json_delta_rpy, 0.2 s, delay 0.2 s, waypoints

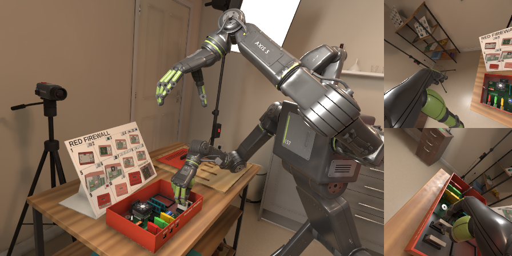R 496 -71 58, 2 4 -100, 70 71 4, 3, tips 15 38 124, 24 56 125, 6 56 125, -10 43 55, -22 42 51. L 578 121 478, 0 0 -100, -100 0 0, 96, tips 15 12 123, 21 -106 124, 4 -106 125, -13 -107 122, -28 -104 102. Base. Camera 708 723 568, -25 -93 -25, -97 23 11

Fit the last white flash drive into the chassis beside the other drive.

{"right": {"position": {"x": 0.4, "y": -0.7, "z": -3.6}, "rotation": {"roll": 0.0, "pitch": 0.2, "yaw": -0.7}, "grip": 0.00, "thumb": {"thumb_x": 1.3, "thumb_y": 13.0, "thumb_z": -4.2}, "index": {"index_x": -1.4, "index_y": -6.6, "index_z": -2.6}, "middle": {"middle_x": -0.7, "middle_y": -6.5, "middle_z": -3.0}, "ring": {"ring_x": -0.3, "ring_y": -0.5, "ring_z": 0.5}, "little": {"little_x": 1.1, "little_y": -1.8, "little_z": 1.5}}, "left": {"position": {"x": 0.4, "y": 0.5, "z": -0.1}, "rotation": {"roll": 0.0, "pitch": -0.1, "yaw": 0.0}}, "base": {"forward": 0.3, "left": 0.3, "turn_left": 0.0}}
